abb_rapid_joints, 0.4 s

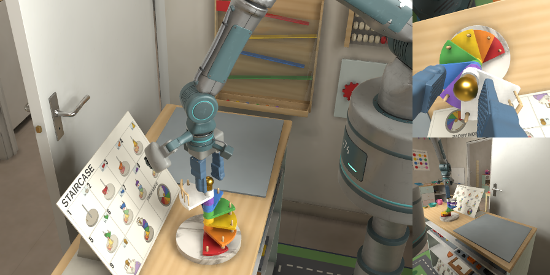R joints -4 50 103 -3 29 61, 567 35 206, -3 -3 -100, 81 59 -4, 45. Torso joints 391. Base. Camera 711 1055 1044, -12 -82 -56, -99 15 -1
MoveAbsJ [-4.4,50.0,102.6,-3.1,29.2,60.9], vmax, fine, tool0;
g_MoveTo 44.6;
Set_torso [390.8];
Set_base [0.0,0.0,0.0];

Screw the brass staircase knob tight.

MoveAbsJ [-6.2,48.9,105.9,-7.4,26.3,18.7], vmax, fine, tool0;
Set_base [0.1,-0.2,0.0];
